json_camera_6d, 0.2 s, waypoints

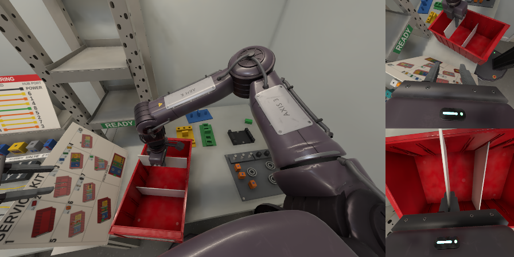R -130 154 580, 0 70 72, -7 72 -70, 3. L -387 135 343, 46 22 86, 46 77 -44, 50. Base. Head -24 45. Camera 647, 0 -70 -71
{"right": {"position": [-0.130, 0.154, 0.580], "rotation": [0.997, 0.049, -0.053, -0.072, 0.715, -0.695], "gripper": 0.003}, "left": {"position": [-0.387, 0.135, 0.343], "rotation": [0.761, -0.599, -0.251, 0.460, 0.769, -0.444], "gripper": 0.050}, "base": [0.000, 0.000, 0.000], "head": [-0.425, 0.786]}

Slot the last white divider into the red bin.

{"right": {"position": [-0.130, 0.155, 0.581], "rotation": [0.998, 0.043, -0.046, -0.063, 0.710, -0.702], "gripper": 0.000}, "left": {"position": [-0.387, 0.135, 0.343], "rotation": [0.759, -0.604, -0.243, 0.461, 0.762, -0.455], "gripper": 0.050}, "base": [0.000, 0.000, 0.000], "head": [-0.422, 0.786]}
